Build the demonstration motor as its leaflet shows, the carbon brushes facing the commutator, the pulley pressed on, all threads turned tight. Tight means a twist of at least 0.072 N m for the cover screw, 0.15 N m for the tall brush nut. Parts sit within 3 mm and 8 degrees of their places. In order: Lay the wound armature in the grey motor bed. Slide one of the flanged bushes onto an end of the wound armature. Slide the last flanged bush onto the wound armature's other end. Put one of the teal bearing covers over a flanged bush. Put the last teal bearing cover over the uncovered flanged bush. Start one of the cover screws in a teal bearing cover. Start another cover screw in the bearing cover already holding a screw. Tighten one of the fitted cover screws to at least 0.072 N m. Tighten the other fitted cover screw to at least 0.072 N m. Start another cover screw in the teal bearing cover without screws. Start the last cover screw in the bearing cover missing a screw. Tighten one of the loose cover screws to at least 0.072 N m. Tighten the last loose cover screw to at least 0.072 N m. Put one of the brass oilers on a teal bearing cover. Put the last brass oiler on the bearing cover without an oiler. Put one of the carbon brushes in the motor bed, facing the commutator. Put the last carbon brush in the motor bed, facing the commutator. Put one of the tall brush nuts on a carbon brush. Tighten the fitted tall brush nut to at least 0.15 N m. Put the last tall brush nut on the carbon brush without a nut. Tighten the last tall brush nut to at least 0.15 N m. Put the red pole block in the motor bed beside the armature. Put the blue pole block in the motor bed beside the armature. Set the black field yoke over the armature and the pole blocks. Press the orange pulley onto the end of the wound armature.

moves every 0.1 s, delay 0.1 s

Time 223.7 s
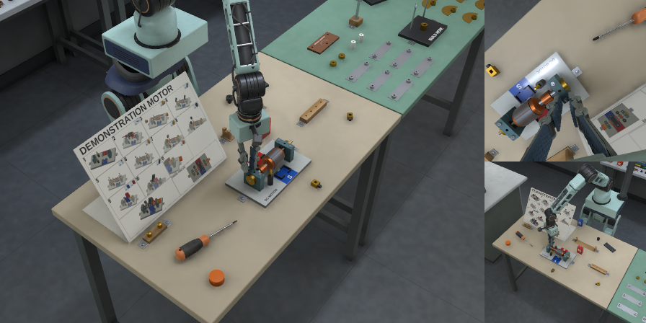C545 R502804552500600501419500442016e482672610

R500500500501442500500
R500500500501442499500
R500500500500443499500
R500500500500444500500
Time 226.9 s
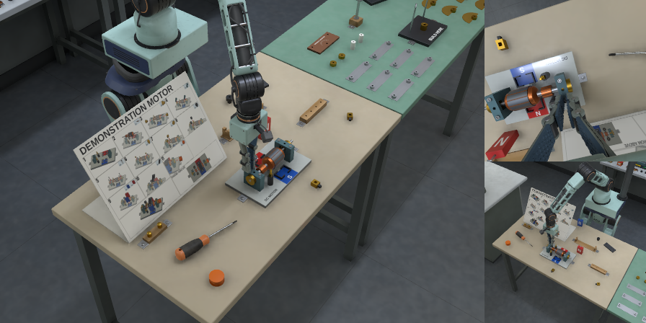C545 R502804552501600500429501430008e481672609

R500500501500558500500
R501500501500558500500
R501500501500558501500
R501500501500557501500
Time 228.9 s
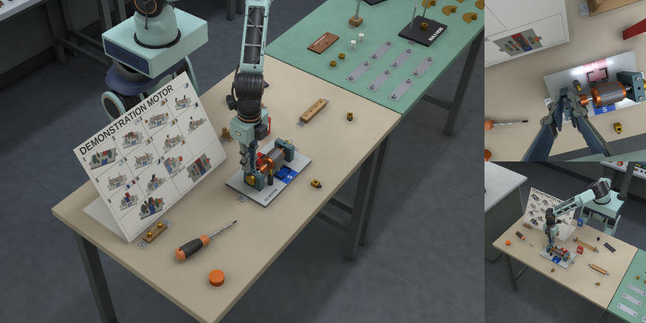C545 R503804552500600501559499580016e504687626

R499500500500442500500e487487490
R499500500500442500500
R500500500500443499500
R500500500501443499500
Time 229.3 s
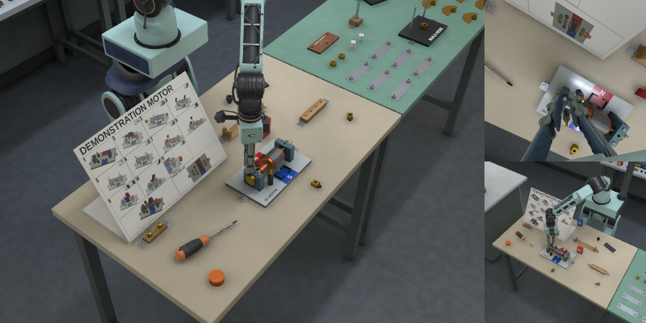C545 R502804552500600501479499598016e499681621

R499500500500442500500e486490490
R500500500500442500500
R500500501500443500500
R500500500500442500500
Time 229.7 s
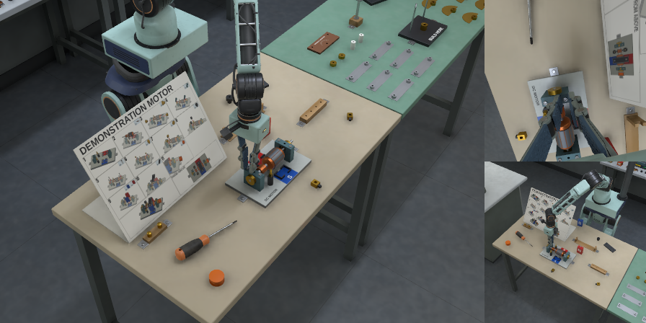C545 R502804552500600501412499547016e492676617

R500500500500442500500
R500500500501443500500
R500500500501442500500e485495489
R500500500500442499500
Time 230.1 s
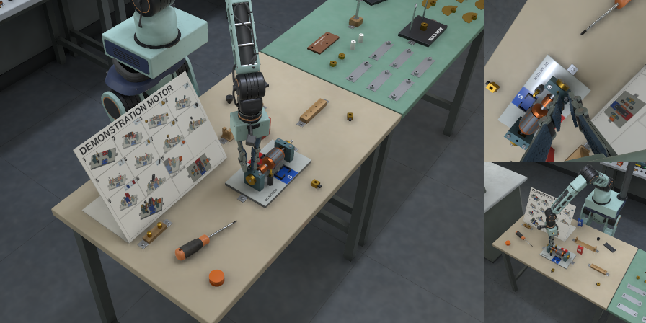C545 R502804552500600501408500462016e484673611

R500500500500443499500
R499500500500442500500
R500500500500442500500
R500500500500443500500
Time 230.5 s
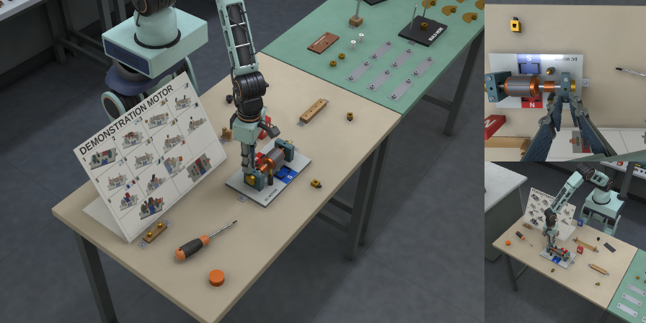C545 R502804552500600501472501404016e477670606

R500500500500444500500
R500501500501443500500e485500489
R500500500501443499500
R500501500501442499500
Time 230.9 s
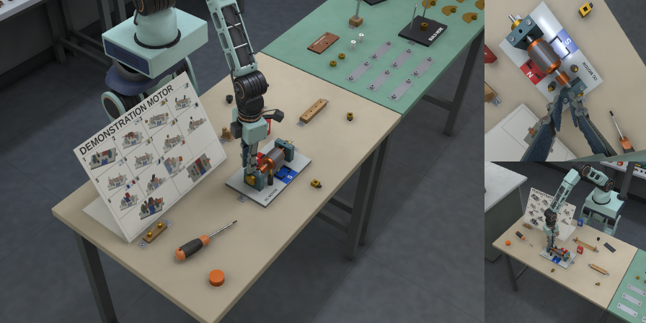C545 R502804552499600501555501417016e470670601

R499501500500443500500
R500501501500442500500
R500501501500442499500
R500501500500447499500e486503490
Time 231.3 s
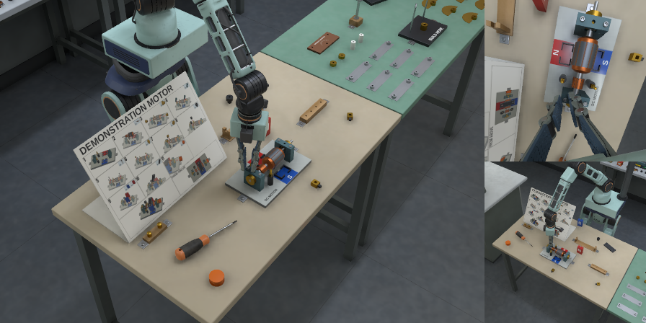C545 R502804552499600501600501491016e462671596

R500501500500468500500
R500501501501489500500
hold
hold
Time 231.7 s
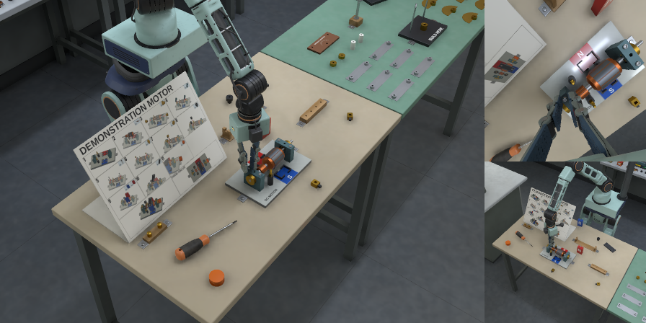C545 R503804552500600501591500541016e458671593

R500501500500512500484
R500502500500526501500
R500502500500541501500
R501501500500552500500
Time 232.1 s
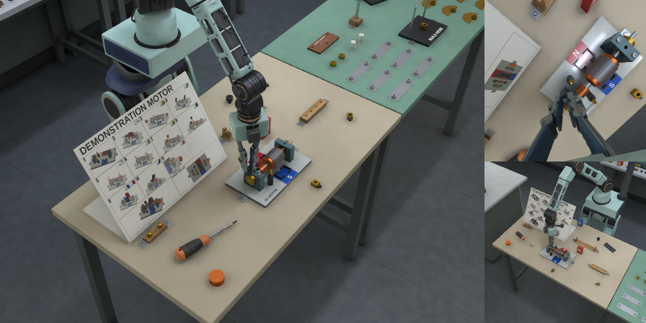C545 R502804552500600501597500523009e459671594

R500501500500557500500
R500501500500558501500
R500501500500559501500
R500501500500558501500
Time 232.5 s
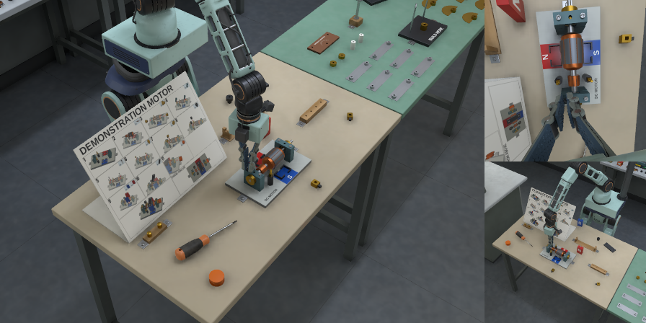C545 R502804552500600501583500444008e466670598

R500501500500558501500e521501514
R500501500500558501500
R500501501500558501500
R500501501500558501500
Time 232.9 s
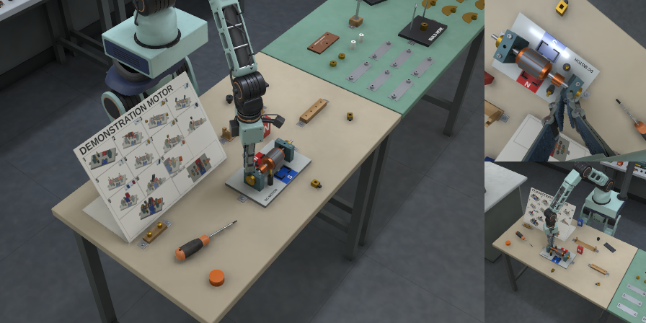C545 R502804552500600501509501400008e474670604

R500500501500557501500
R500500501500557501500
R500500501500558500500
R500500501500558500500e520507513
